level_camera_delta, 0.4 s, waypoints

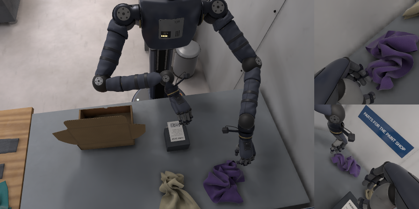R 163 995 488, 18 93 -31, 49 -36 -79, 26, tips 15 26 124, 21 67 125, 4 67 125, -13 68 121, -28 70 109. L 440 1127 333, 2 100 -5, -15 5 99, 22, tips 15 -28 124, 21 -65 125, 4 -65 125, -12 -66 122, -28 -68 109. Base. Camera 1196, 2 87 49, 100 -3 0

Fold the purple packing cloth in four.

R500500500t500500500i500500500m500500500r500500500l500500500 L498528502500500500499t500500500i500500500m500500500r500500500l500500500 B500500500
